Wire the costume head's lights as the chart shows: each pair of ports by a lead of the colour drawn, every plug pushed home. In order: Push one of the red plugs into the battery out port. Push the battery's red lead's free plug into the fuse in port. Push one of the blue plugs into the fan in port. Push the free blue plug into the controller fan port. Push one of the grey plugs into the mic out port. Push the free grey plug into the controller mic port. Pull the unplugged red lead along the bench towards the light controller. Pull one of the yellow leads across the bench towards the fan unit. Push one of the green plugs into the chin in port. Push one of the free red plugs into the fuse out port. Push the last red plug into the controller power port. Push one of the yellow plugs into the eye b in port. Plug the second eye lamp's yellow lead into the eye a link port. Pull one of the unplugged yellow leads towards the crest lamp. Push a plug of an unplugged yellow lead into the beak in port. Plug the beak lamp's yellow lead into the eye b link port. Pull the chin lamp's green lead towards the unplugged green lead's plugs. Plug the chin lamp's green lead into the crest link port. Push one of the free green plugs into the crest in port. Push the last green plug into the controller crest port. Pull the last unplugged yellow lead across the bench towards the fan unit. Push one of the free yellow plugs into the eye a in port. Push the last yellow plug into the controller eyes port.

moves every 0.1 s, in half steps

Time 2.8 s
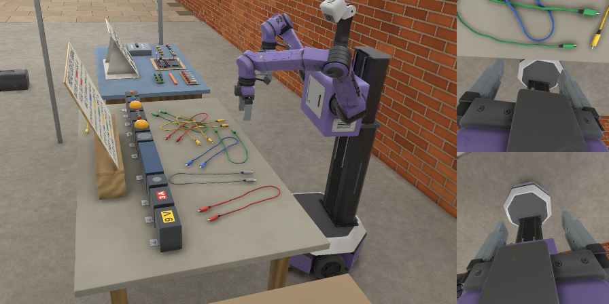C528 R552644710500600500484500599094e576598790 L525662635500600500484500599094e601593602

hold
R500496500 L500496500
R500486500e500486500 L500486500e500486500
R500472500e500472500 L500472500e500470500
R500456500e500456500 L500456500e500456500
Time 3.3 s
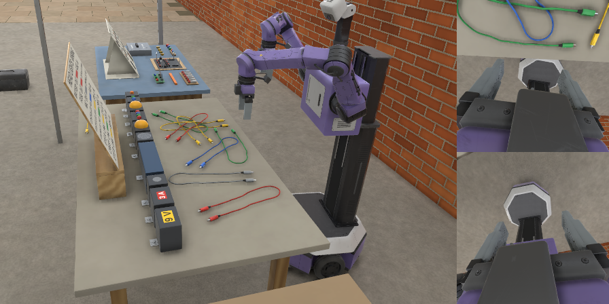C528 R551642710500600500484500599094e576596790 L524660635500600500484500599094e601591602

R500444500e502448499 L500444500e501448502
R500438500e503444498 L500438500e501446502
R500442500e502446499 L500440500e501446502
R502446499e502448499 L501446502e500448500
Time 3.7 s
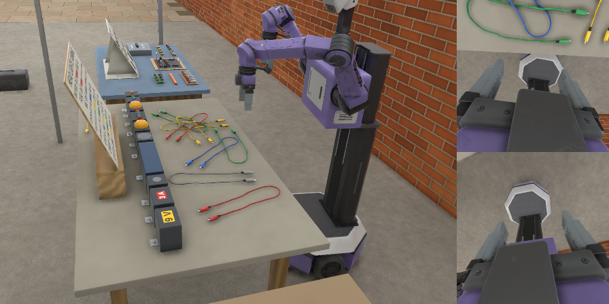C528 R551631710500600500484500599094e576586790 L524649635500600500484500599094e601582602

R500448500e500450500 L500450500e500450500
R500448500e500450500 L500450500e500450500
R500450500e500450500 L502450499e500450500
R500450500e500450500 L500450500e500450500
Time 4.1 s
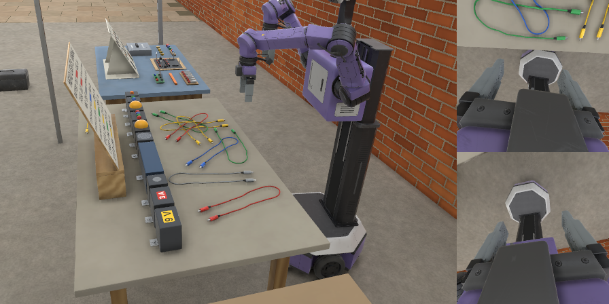C528 R551623710500600500484500599094e576578790 L524642635500600500484500599094e601573602

R501450502e500450500 L500450500e500450500
R501450502e500450500 L500450500e500450500
R500450500e500450500 L500450500e500450500
R500452500e500450500 L501450502e500450500
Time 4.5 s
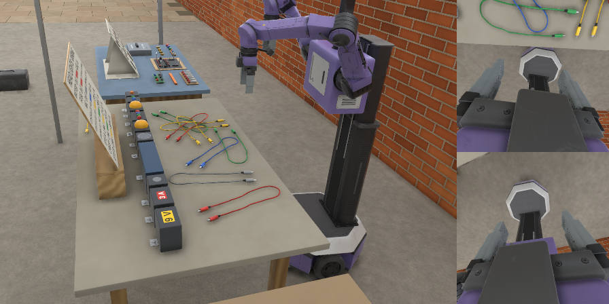C528 R551614711500600500484500599094e576569790 L524632635500600500484500599094e601565602

R502458499e498452501 L500456500e499452498
R502468499e495460503 L500470500e498458497
L500484500
hold
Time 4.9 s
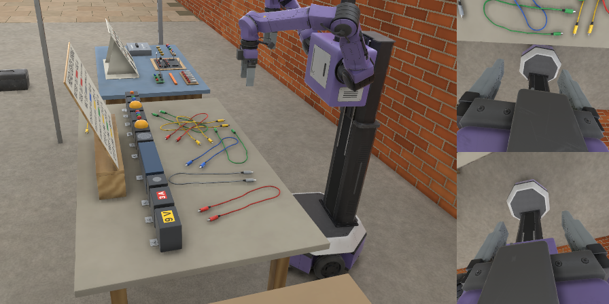C528 R552608710500600500484500599094e576562790 L525626635500600500484500599094e600557602

R498500501
hold
hold
hold
B500500504
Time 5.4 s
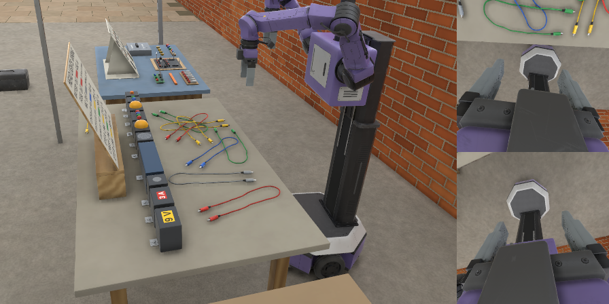C528 R551608710500600500484500599094e576562790 L524625635500600500484500599094e601557602

L500500500 B500500513
B500500526
L502500496 B500500539
B500500551
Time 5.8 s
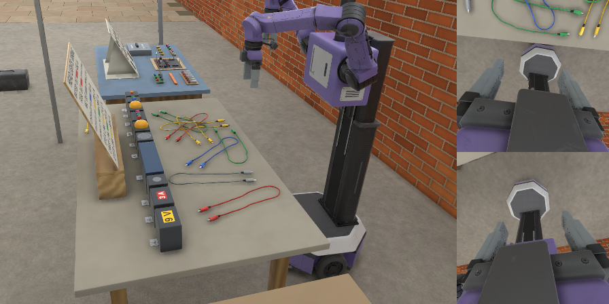C528 R551608705500600500477500597094e570562786 L529625627500600500477500597094e607557599

R501500495 B500500560
L502500496 B500500568
B500500573
B500500576
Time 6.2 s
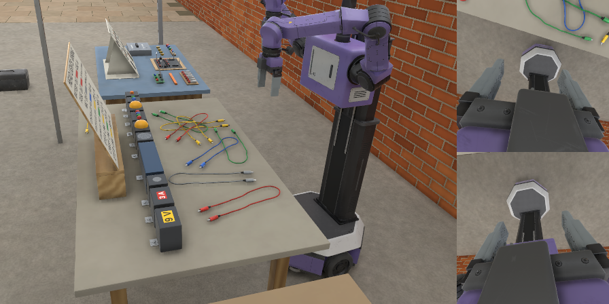C528 R551608686500600500458500591094e554562770 L545626606500600500458500591094e627557594

B500500577
B500500576
B500500572
B500500566
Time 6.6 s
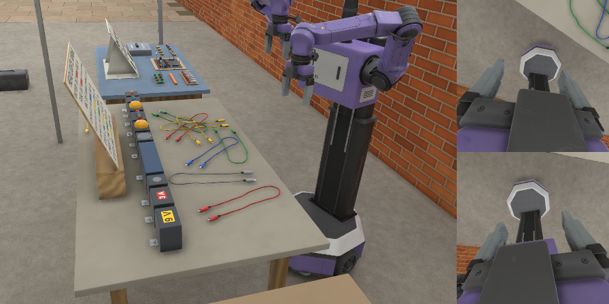C528 R556608667500600500439500579094e540562749 L568626587500600500439500579094e651557594

B500500558
B500500548
R499498503 B500500537
L497498502 B500500524
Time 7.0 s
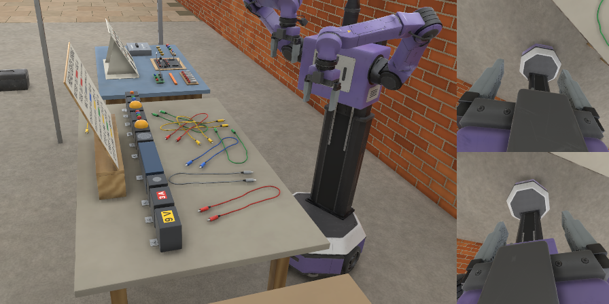C528 R561608655500600500429500570094e533561733 L584626578500600500429500570094e666557597

B500500511
R498500504 L495500503 B504500502
B513500500
B525500500
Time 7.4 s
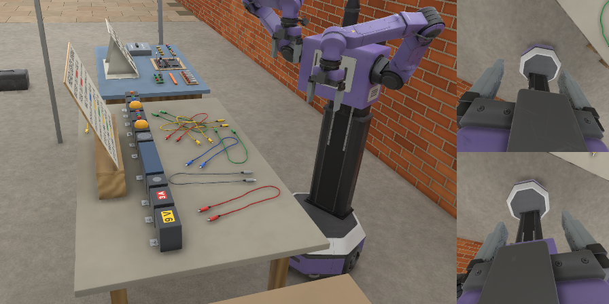C528 R562607653500600500427500568094e531562730 L587625576500600500427500568094e666557596

B536500500
B545500500
B553500500
B559500500
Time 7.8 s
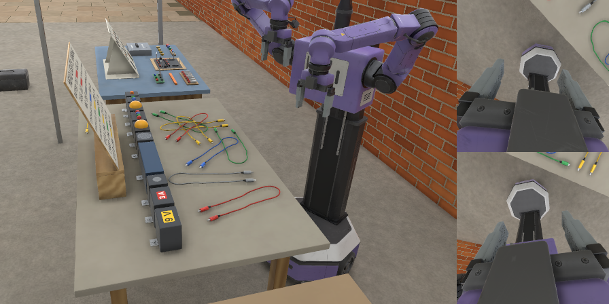C528 R549607638500600500427500568094e518562716 L574626562500600500427500568094e654557582

B563500500
B566500501
B568500501
B567500501
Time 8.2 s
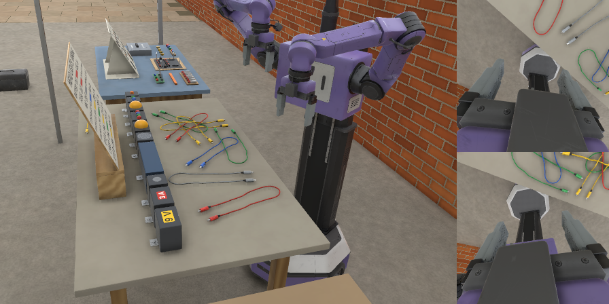C528 R530607618500600500426500568094e499562695 L555625541500600500426500568094e635557562

B563500501
B558500500
B551500500
B543500500
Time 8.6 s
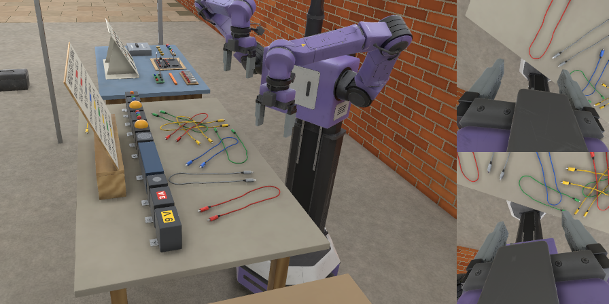C528 R512608598500600500426500568094e482562677 L537626522500600500426500568094e618557543

B533500501
B523500500
L505496504 B512500500
B503500496
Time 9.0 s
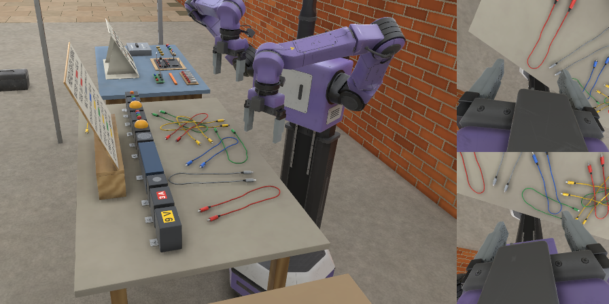C528 R505608590500600500426500568094e475562669 L530626514500600500426500568094e611557535

B499500486
R502498503 B499500471
L497500502 B500500456
R493502500 B501500444
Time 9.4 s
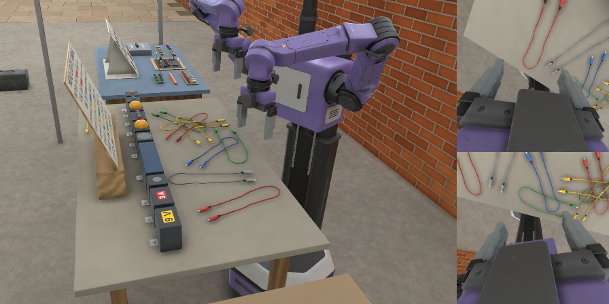C528 R503607597500600500432500573094e478562677 L522625519500600500432500573094e603557534

B501500435
L498498504 B500500429
B499500426
B500500425
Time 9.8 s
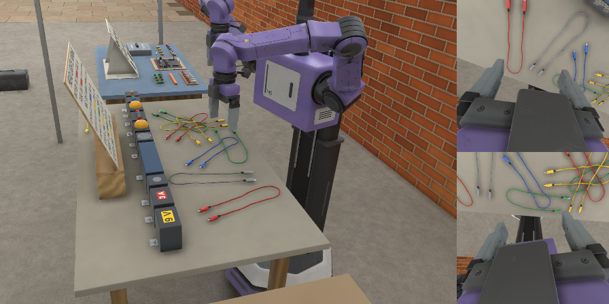C528 R496608614500600500448500585094e488562698 L499625534500600500448500585094e582557532

R501500502 B500500428
B500500434
R500500500 B500500442
B500500453
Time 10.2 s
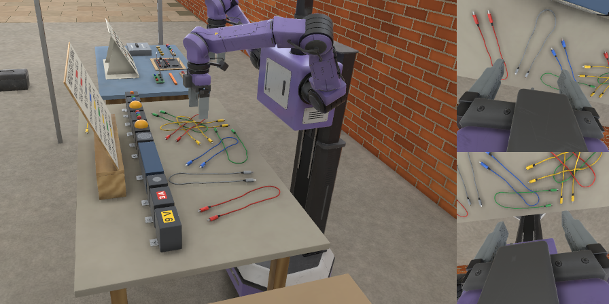C528 R493608632500600500466500594094e503562715 L480625553500600500466500594094e561557534

L503500498 B500500466
B500500480
R500500496
L501500495
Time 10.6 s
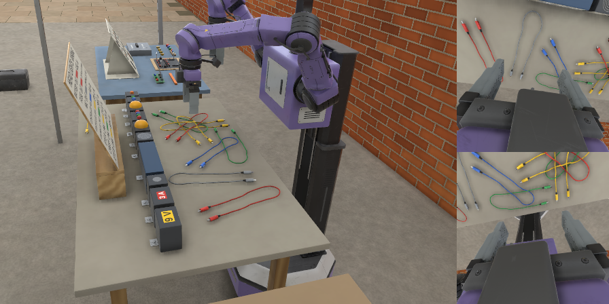C528 R493607639500600500473500596094e509562721 L475625561500600500473500596094e554557536

hold
hold
hold
hold
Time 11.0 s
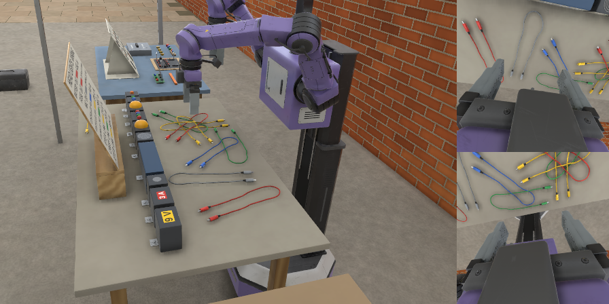C528 R493607638500600500473500596094e508562720 L475625560500600500473500596094e555557536

hold
hold
R485516507497500507493 L511516484496500512487
R464536515495500515479 L525534468491498527464
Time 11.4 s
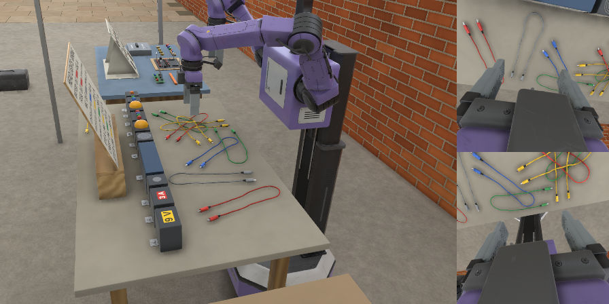C528 R493608638499600500473500596094e508562721 L475626559498600499473500596092e555557535

R441560526492500526500 L543554448487498543500e601506439
R424576532492498533486 L555564436484498554477e621534410
R414586536491498538500 L559570431483500560500e626574388
R410590536489498540486 L554566439483500557492e618612382
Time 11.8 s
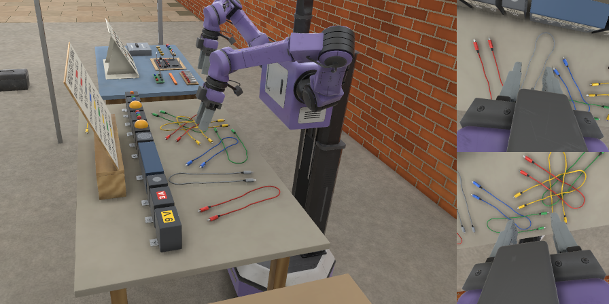C528 R479622644479598494472500596046e505570729 L485638547465593489471501596030e575562521

R408590537487498541500 L540552454487502548500e592622402
R409590539487498541489 L526536470490500534500e566612427
R413582539488500538500 L514518484493500519500e534572460
R423574535490500534496
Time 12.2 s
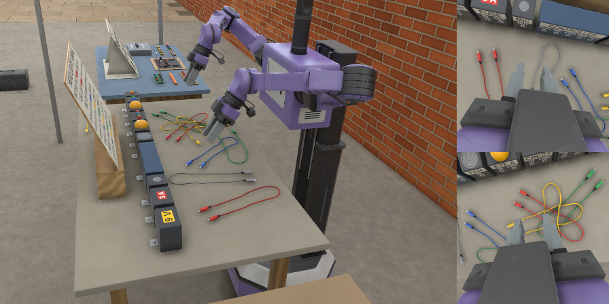C528 R463637651458590487471501596030e504585739 L490644542448584485472499596030e588581507

R441556526493500527500
R459540518495500519500
R477520509497500511500
R490508503
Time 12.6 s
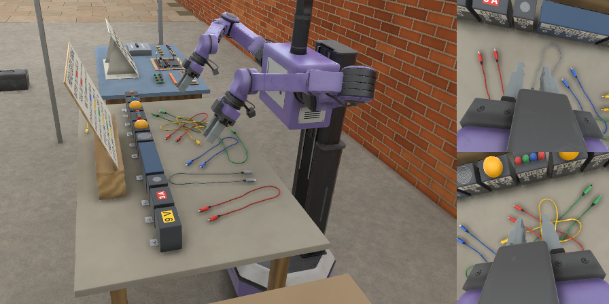C528 R456644654448584484471500596030e505592744 L490644542448584484471500596030e588582506

hold
hold
hold
R506508522502500492500 L505514481503494493500e501520490
R515518544505498481500 L507530458505488485500e500540481
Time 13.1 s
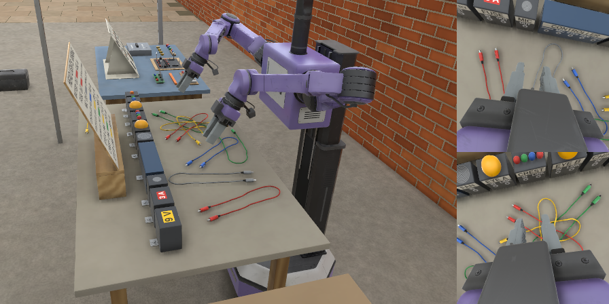C528 R456644655449585485471500596030e505593744 L490645541449584484471500596030e588583506

R524532574509498469500 L513550429510482475500e501564474
R530540596513500459500 L516564411514476468500e496572474
R535544612516500453500 L519572400516472465500e494568478
R536544616516500450500 L521576396518470464500e486544488
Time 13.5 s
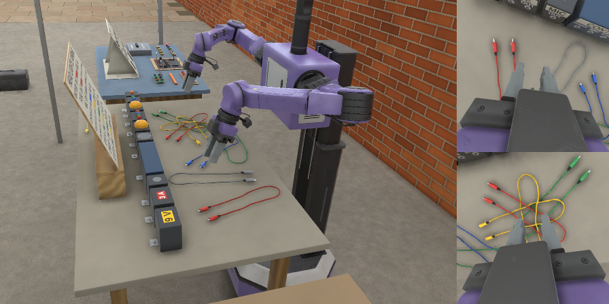C528 R462652672472595491471500596030e513601752 L493656525469594486456499590030e588594501

R537542611515498451500 L521576396518472464500e478520495
R533538600513498457500 L519574397519472465500
R526530578511500465500 L517568405520474467500
R517520555509500476500 L515560413518476472500
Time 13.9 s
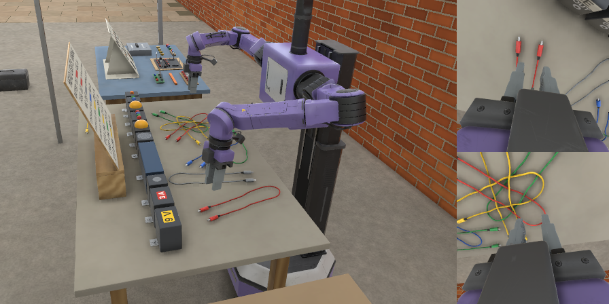C528 R467658689495600497470501595030e520610756 L496669507491599494442499581030e583596501

R509510530506500487500 L512546434515482479500
R504504514 L508532455511486487500
L504516476505492492500
R501500502502500499500
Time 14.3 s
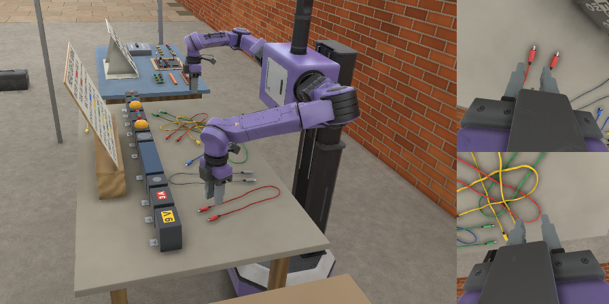C528 R468659691499600499470500595030e521611757 L498675500500600500436499577030e578595501

hold
hold
L502520499500506500500
L504544500500510500500
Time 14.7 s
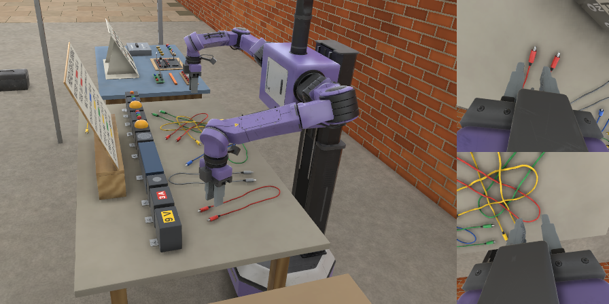C528 R468659691500600500470500595030e520610757 L498676499500600500437500578030e578595501

L505566501500512500500
L505576501498512501500
L503568501
L503552501
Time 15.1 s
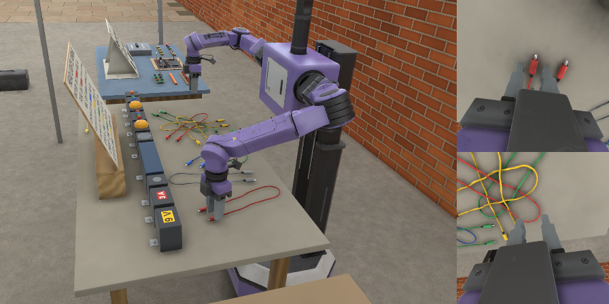C528 R468659691500600500470500595030e520610757 L498689499500600500442500581030e575597501

L500530500500502500500
L501516502
L500506500
L500502500500500500470
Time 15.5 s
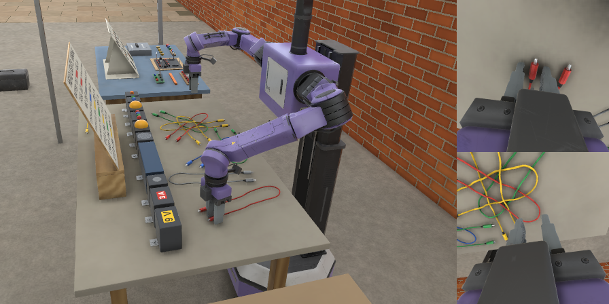C528 R468659691500600500470500595030e520610757 L498692500500600500442500582030e573598501

hold
L500500500
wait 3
L500496500
L500472500
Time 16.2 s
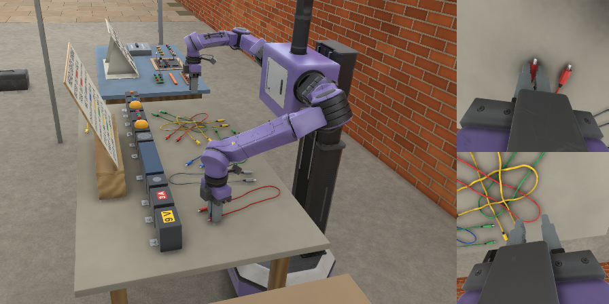C528 R468659691500600500470500595030e520610757 L498692500500600500442500582011e573598501

L499444498
L491418482500508500500e519488500
L479410461500520500500
L462434430500534500500
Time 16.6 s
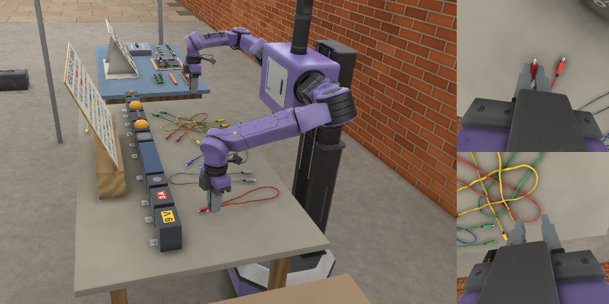C528 R468659691500600500470500595030e520610757 L497680497500600500446500584011e576596501

L447472408500542500500
L440514410499540498500
L441538426500532500500
L450546453498518501500
